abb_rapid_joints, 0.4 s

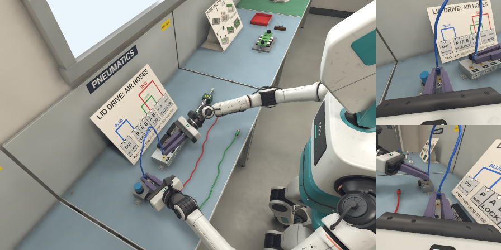R joints 55 17 -57 63 -89 30 -44, 693 46 88, 52 77 -36, 83 -56 -1, 14. L joints 44 41 -50 84 -137 24 15, 714 194 86, 84 -39 -37, -42 -91 1, 14. Torso joints 348. Base. Camera 343 557 932, 27 -61 -75, -94 -33 -7
T_ROB_R: MoveAbsJ [55.0,16.6,-56.8,62.5,-88.8,29.9,-43.7], vmax, fine, tool0;
T_ROB_R: g_MoveTo 13.7;
T_ROB_L: MoveAbsJ [44.2,41.0,-50.4,84.0,-136.6,23.9,14.8], vmax, fine, tool0;
T_ROB_L: g_MoveTo 13.6;
Set_torso [348.2];
Set_base [0.0,0.0,0.0];

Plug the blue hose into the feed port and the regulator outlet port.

T_ROB_R: MoveAbsJ [54.7,15.7,-56.5,60.6,-88.0,29.9,-45.8], vmax, fine, tool0;
T_ROB_R: g_MoveTo 0.0;
T_ROB_L: MoveAbsJ [43.9,40.7,-50.5,83.4,-136.7,23.5,14.5], vmax, fine, tool0;
T_ROB_L: g_MoveTo 0.0;
Set_base [-0.1,0.0,0.0];
